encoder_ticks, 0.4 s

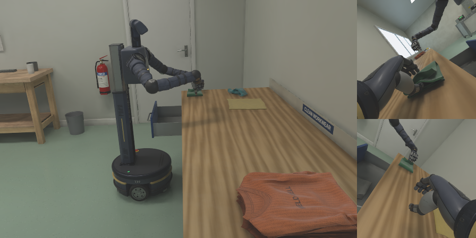R joints 50 59 -48 96 117 -66 -60, 505 -208 936, 4 30 -95, 14 94 30, 44, tips 15 18 125, 21 76 125, 4 76 126, -12 77 122, -28 79 109. L joints 31 51 -41 72 144 -78 -102, 489 234 846, 4 -71 -71, -1 71 -71, 33, tips 15 -23 124, 21 -71 125, 4 -71 125, -13 -72 122, -27 -74 109. Torso joints 663. Base. Camera 479 -2319 1490, -5 94 -34, 100 4 -4
2615,2714,1499,3142,3375,1297,1365,44,15,18,125,21,76,125,4,76,126,-12,77,122,-28,79,109,2403,2630,1581,2864,3688,1164,887,33,15,-23,124,21,-71,125,4,-71,125,-13,-72,122,-27,-74,109,663,0,0,2048

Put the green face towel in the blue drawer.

2659,2619,1435,3172,3285,1331,1453,44,15,17,125,21,76,125,4,76,126,-12,76,122,-28,79,109,2412,2691,1593,2880,3672,1155,923,34,15,-22,124,21,-71,125,4,-71,125,-13,-72,122,-27,-74,109,663,0,0,2048
